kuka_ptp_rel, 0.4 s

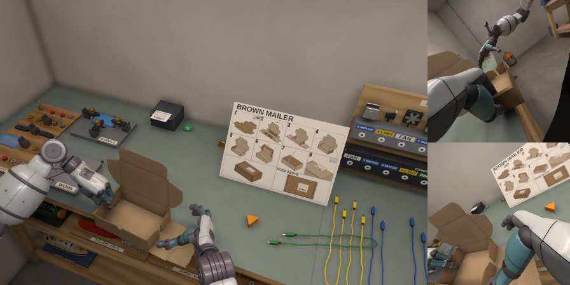R joints 52 54 -40 111 61 -33 75, 724 -139 94, 9 87 -48, 98 -17 -12, 119, tips 21 -27 144, 30 143 145, 5 144 146. L joints 56 23 -14 88 77 -93 -64, 730 144 39, 6 -24 -97, -1 97 -24, 0, tips 22 -48 152, 24 -72 154, 9 -56 79. Torso joints 472. Base. Camera 195 -451 1009, 69 26 -68, 38 -92 3

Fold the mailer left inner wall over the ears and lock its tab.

R: PTP_REL {A1 0.16, A2 -0.11, A3 -0.07, A4 -0.21, A5 0.15, A6 -0.05, A7 -0.15}
L: PTP_REL {A1 -0.34, A2 -0.12, A3 -0.19, A4 -0.86, A5 -0.22, A6 0.55, A7 -1.01}
L: SET_thumb({thumb_x -2.8, thumb_y 2.3, thumb_z 0.7})
L: SET_index({index_x -0.5, index_y -1.1, index_z 0.5})
